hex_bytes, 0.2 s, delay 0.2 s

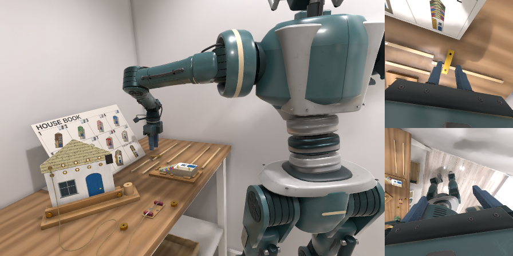R 436 -40 866, 0 100 0, 100 0 9, 110. L -213 378 1032, -8 100 3, 35 0 94, 32. Base. Camera 438, -1 27 96, 100 5 0

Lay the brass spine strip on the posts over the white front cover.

8008008008008008000007FC7F58017FD800823B5A800800800
